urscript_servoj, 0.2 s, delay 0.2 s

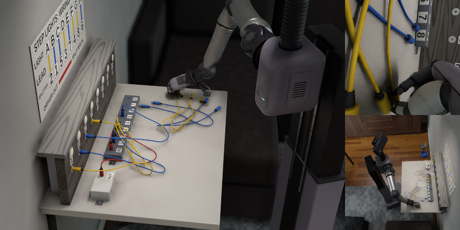R joints 40 102 69 102 -50 39 -67, 249 -555 11, 10 -61 -79, 99 9 6, 1, tips 11 30 104, 13 50 105, 6 37 56, -8 34 50. Torso joints 831. Base. Camera 782 1289 1213, -23 -79 -57, -96 27 2
servoj([0.6919, 1.7855, 1.2083, 1.7759, -0.8707, 0.6736, -1.1651])
rq_move(251)
set_thumb([0.011, 0.030, 0.104])
set_index([0.013, 0.050, 0.105])
set_middle([0.006, 0.037, 0.056])
set_ring([-0.008, 0.034, 0.050])
set_torso([0.831])
set_base([0.000, 0.000, 0.0000])

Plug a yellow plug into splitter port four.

servoj([0.6239, 1.9253, 1.4196, 1.9541, -0.5316, 0.5850, -1.4023])
rq_move(254)
set_thumb([0.013, 0.037, 0.102])
set_index([0.015, 0.042, 0.103])
set_middle([0.006, 0.037, 0.054])
set_ring([-0.008, 0.035, 0.048])
